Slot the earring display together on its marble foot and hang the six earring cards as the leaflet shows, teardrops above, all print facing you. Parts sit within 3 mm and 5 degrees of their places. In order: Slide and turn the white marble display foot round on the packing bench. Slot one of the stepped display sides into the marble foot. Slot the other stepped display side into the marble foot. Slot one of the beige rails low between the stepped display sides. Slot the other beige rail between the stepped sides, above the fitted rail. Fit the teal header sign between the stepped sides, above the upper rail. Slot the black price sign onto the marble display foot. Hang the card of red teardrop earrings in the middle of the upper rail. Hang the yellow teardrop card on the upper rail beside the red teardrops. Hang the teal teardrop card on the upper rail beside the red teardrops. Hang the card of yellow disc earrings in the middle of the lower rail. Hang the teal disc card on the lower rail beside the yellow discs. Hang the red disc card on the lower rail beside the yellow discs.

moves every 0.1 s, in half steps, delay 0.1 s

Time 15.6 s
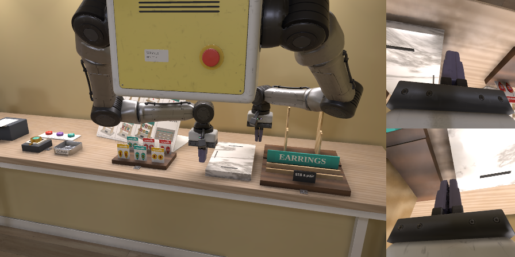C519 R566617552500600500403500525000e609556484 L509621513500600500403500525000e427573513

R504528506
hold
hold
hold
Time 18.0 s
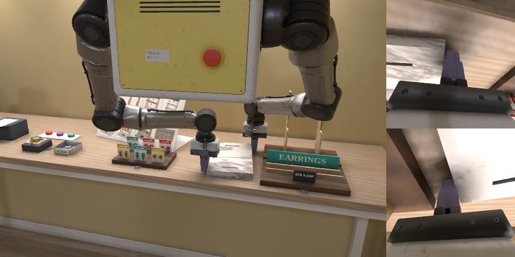C519 R564630558502600499403502525000e597560489 L510629510499600500403499524000e429576509

R463502507 L503500492
R463502505 L503498492
R461502505 L503498492
R461502505 L503498492
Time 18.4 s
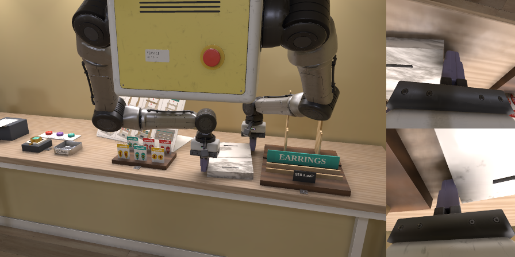C519 R562630560502600499403502525000e596560490 L510629510499600500403499524000e429576509

R461502505
R461502505 L502500494
R461502505 L502500494
R462502503 L502500494
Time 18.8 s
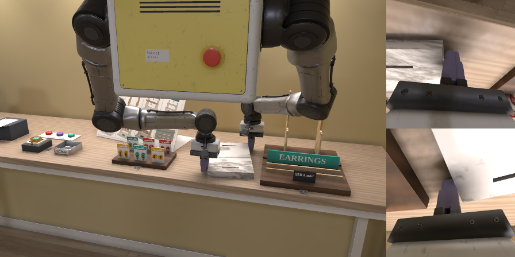C519 R560629561502600499403502525000e594560491 L510629509499600500403499524000e429576509

R462502503 L502500494
R462502503 L504500494
R462504503 L504500494
R462504503 L505500492
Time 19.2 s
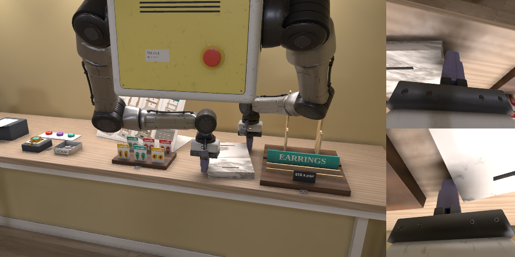C519 R559629561502600499403502525000e593560492 L510629508499600500403499524000e429577509

R462504501
R462504501 L503500492
R462504501
R462504501 L502500494
